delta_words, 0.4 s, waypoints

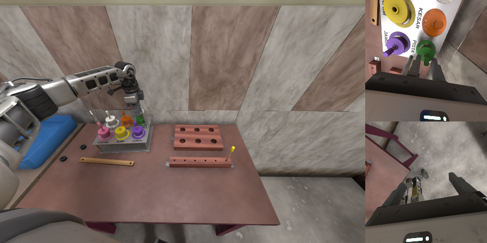R 449 289 26, 0 100 0, 81 0 -59, 110. L -225 388 492, 1 100 1, -12 -1 99, 26. Base. Camera 1342, 0 68 73, 100 0 0

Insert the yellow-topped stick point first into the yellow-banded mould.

L right 15 up 67 near 8 ccw 3 B500500500
